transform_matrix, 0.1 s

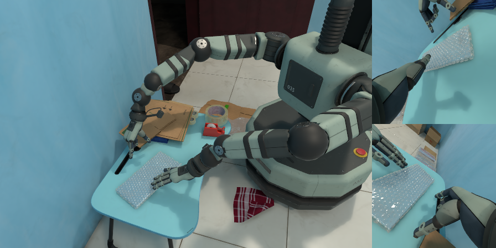R 687 -203 321, -9 16 -98, 91 41 -2, 60, tips 13 -11 103, 13 88 104, 5 37 62, -8 34 55. L 617 -12 275, 10 -6 -99, -90 42 -12, 25, tips 47 -87 62, 23 -121 81, 4 -129 86, -15 -122 82. Camera 792 512 1065, -29 -68 -67, -89 45 -7
right matrix: -0.397 0.913 -0.093 0.687 0.900 0.408 0.155 -0.203 0.180 -0.022 -0.983 0.321; gripper: 0.060; thumb: 0.013 -0.011 0.103; index: 0.013 0.088 0.104; middle: 0.005 0.037 0.062; ring: -0.008 0.034 0.055
left matrix: -0.428 -0.897 0.105 0.617 -0.903 0.424 -0.064 -0.012 0.013 -0.122 -0.992 0.275; gripper: 0.025; thumb: 0.047 -0.087 0.062; index: 0.023 -0.121 0.081; middle: 0.004 -0.129 0.086; ring: -0.015 -0.122 0.082

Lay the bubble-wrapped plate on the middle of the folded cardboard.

right matrix: -0.397 0.913 -0.093 0.683 0.900 0.407 0.155 -0.195 0.179 -0.022 -0.984 0.305; thumb: 0.013 -0.010 0.103; index: 0.013 0.089 0.104; middle: 0.005 0.036 0.063
left matrix: -0.553 -0.823 0.128 0.583 -0.833 0.544 -0.102 -0.004 0.014 -0.163 -0.987 0.267; thumb: 0.047 -0.087 0.063; index: 0.023 -0.120 0.081; ring: -0.015 -0.121 0.082
